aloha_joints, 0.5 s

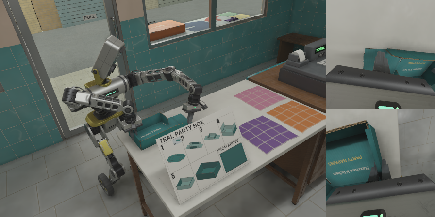R joints 127 14 -128 92 -51 67 65, 451 -65 879, 0 0 -100, -14 -99 0, 8. L joints 105 32 -110 50 123 -88 6, 577 256 883, -5 -26 -96, -15 -95 26, 0. Torso joints 268. Base. Camera 1429 -540 1732, -69 49 -54, 63 77 -10
[1.834, 0.566, -1.925, 0.870, 2.142, -1.534, 0.101, 0.00, 2.225, 0.253, -2.240, 1.606, -0.898, 1.168, 1.131, 0.08, 0.268, 0.000, 0.000, 0.000]

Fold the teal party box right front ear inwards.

[1.782, 0.381, -1.905, 0.684, 2.151, -1.539, 0.109, 0.00, 2.214, 0.252, -2.244, 1.608, -0.904, 1.156, 1.128, 0.05, 0.267, 0.000, 0.000, 0.000]
